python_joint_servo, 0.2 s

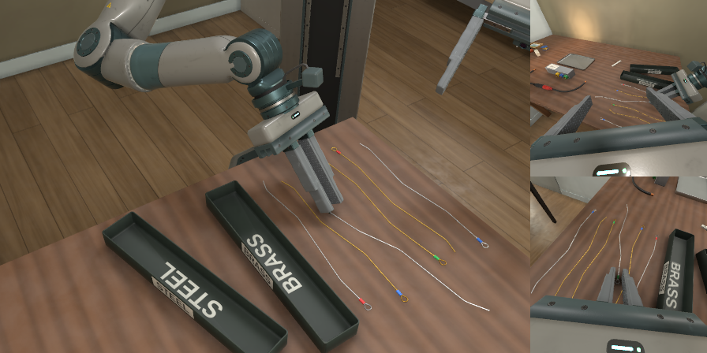R joints 48 24 -60 112 -133 72 15, 606 47 825, 36 53 -77, 83 -56 0, 16. L joints 36 66 -31 141 50 -61 -133, 572 251 1014, 74 -41 -53, -40 -91 14, 128. Torso joints 662. Camera 1220 28 1453, -72 -10 -69, -15 99 1
right.servo_j([0.845, 0.418, -1.047, 1.953, -2.329, 1.257, 0.260])
right.gripper.move(0.016)
left.servo_j([0.632, 1.154, -0.532, 2.463, 0.880, -1.070, -2.323])
left.gripper.move(0.128)
torso.move(0.662)

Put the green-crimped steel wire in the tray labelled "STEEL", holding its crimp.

right.servo_j([0.837, 0.416, -1.051, 1.942, -2.336, 1.246, 0.252])
